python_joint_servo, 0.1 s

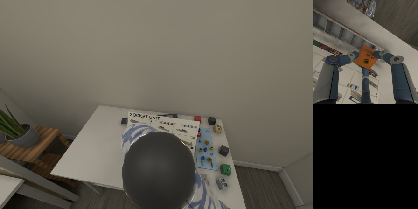R joints -90 26 -43 128 30 37 -65, 274 270 138, -1 -2 -100, 0 100 -2, 42, tips 0 -27 146, 25 15 147, -27 16 147. Torso joints 583. Base. Camera 22 165 812, 72 12 -69, 16 -99 0
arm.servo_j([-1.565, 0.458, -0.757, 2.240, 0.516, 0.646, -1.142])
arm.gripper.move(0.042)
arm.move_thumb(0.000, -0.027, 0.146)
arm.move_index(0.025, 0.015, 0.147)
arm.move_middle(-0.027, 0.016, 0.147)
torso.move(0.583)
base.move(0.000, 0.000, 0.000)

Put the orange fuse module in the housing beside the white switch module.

arm.servo_j([-1.496, 0.512, -0.679, 2.238, 0.591, 0.584, -1.202])
arm.gripper.move(0.027)
arm.move_thumb(0.000, -0.025, 0.145)
arm.move_index(0.011, 0.012, 0.142)
arm.move_middle(-0.014, 0.013, 0.143)
